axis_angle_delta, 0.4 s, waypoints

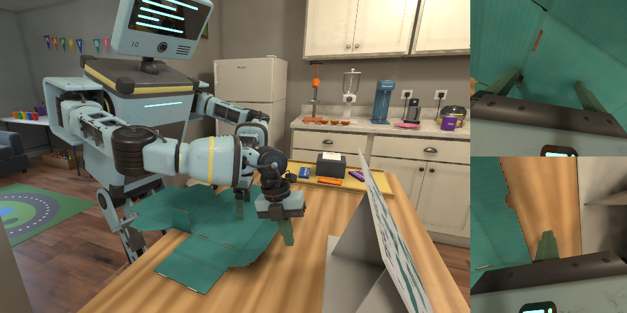R 683 -102 890, 27 6 -96, 95 17 28, 0. L 476 18 865, -1 0 -100, 35 -94 0, 110. Base. Camera 860 -606 1274, -53 79 -30, 83 55 -1

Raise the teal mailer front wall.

right position: -2.5 -1.0 -1.3; rotation: 0.22 0.91 0.35 0.1; gripper: 0.0
left position: 0.1 -0.2 -1.6; rotation: -0.47 0.48 0.74 0.5
base: 0.0 0.0 0.0
